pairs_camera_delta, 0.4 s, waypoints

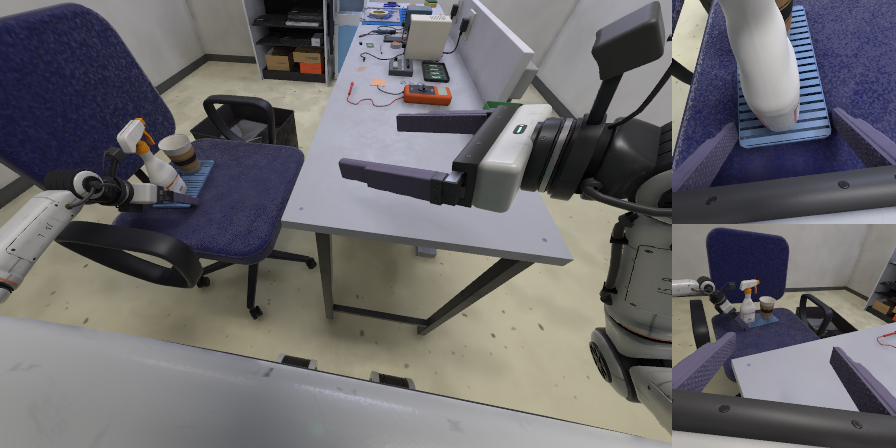R 61 -111 312, -73 -29 62, 64 -62 45, 128. L -509 -71 699, 0 2 100, 100 0 0, 128. Camera 1093, 0 -60 -80

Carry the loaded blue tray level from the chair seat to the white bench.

L: position x=+0 y=+0 z=+0 rotation rx=-0.3 ry=-0.1 rz=-0.1 grip=-25
